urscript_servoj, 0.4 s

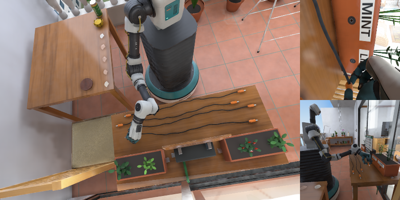R joints 24 26 86 -25 -71 -3, 516 -549 71, -19 -75 -64, 97 -24 -1, 2, tips 18 34 107, 18 59 109, 6 43 64, -10 41 58, -22 41 52. Torso joints 235. Base. Camera 748 -345 1020, -36 1 -93, 46 87 -17
servoj([0.4203, 0.4477, 1.5058, -0.4443, -1.2336, -0.0505])
rq_move(250)
set_thumb([0.018, 0.034, 0.107])
set_index([0.018, 0.059, 0.109])
set_middle([0.006, 0.043, 0.064])
set_ring([-0.010, 0.041, 0.058])
set_little([-0.022, 0.041, 0.052])
set_torso([0.235])
set_base([0.000, 0.000, 0.0000])

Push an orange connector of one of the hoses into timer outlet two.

servoj([0.4042, 0.5139, 1.7857, -0.2084, -1.3096, -0.3398])
rq_move(255)
set_thumb([0.021, 0.060, 0.088])
set_index([0.024, 0.033, 0.088])
set_middle([0.006, 0.044, 0.063])
set_ring([-0.011, 0.043, 0.055])
set_little([-0.021, 0.041, 0.051])
set_base([0.000, 0.000, 0.0005])
